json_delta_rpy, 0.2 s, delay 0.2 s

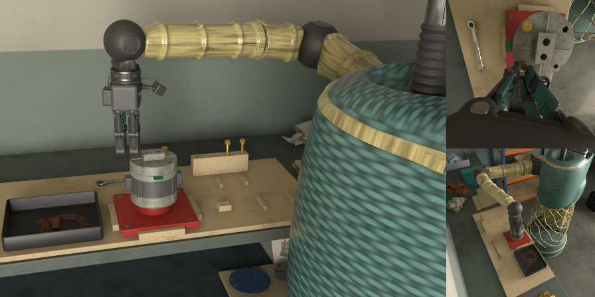R 695 26 178, 0 0 -100, -75 66 0, 12. Base. Camera -247 658 642, 66 -65 -38, -69 -72 3

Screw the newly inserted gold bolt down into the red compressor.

{"arm": {"position": {"x": 1.6, "y": -7.7, "z": -0.1}, "rotation": {"roll": 0.2, "pitch": 0.1, "yaw": -22.3}, "grip": 0.06}}
